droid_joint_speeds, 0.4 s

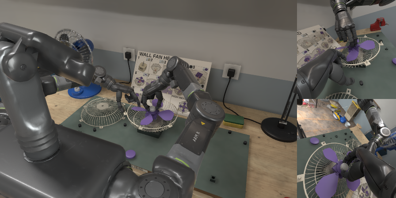R joints 86 9 -75 47 112 -87 -73, 542 3 145, 0 0 -100, -37 93 0, 22, tips 14 25 124, 24 62 126, 6 62 125, -10 40 65, -21 39 58. L joints 81 39 -88 66 139 -58 -47, 549 119 107, -23 -41 -88, -48 84 -26, 47, tips 15 -4 125, 15 -89 126, 6 -44 74, -10 -40 66, -22 -39 59. Torso joints 346. Base. Camera -187 -304 714, 76 34 -55, 40 -92 -1

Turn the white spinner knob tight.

[-0.01, 0.43, -0.16, 0.86, -0.29, 0.77, 1.33, 0.94, 0.004, 0.017, -0.009, 0.000, -0.009, -0.006, -0.002, -0.011, -0.005, 0.000, 0.000, -0.006, 0.002, 0.003, -0.006, -0.01, 0.00, 0.00, -0.01, 0.00, 0.00, -0.01, 0.51, 0.000, 0.000, 0.000, 0.000, 0.000, 0.000, 0.000, 0.000, 0.000, 0.000, 0.000, 0.000, 0.000, 0.000, 0.000, 0.003, 0.000, 0.000, 0.000]
